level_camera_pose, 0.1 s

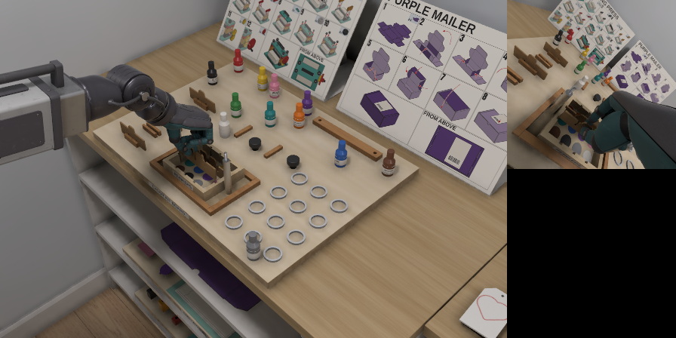R -148 774 925, 3 100 -7, 76 2 65, 0, tips 21 43 121, 22 58 122, 5 29 74, -9 31 82, -18 33 72. Base. Camera 868, -2 67 75, 100 3 0
R463694481503600493576502565000t500500500i500500500m500500500r500500500l500500500 B500500500

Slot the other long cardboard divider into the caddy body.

R463696481505600493576501565000t500503499i500497499m500500501
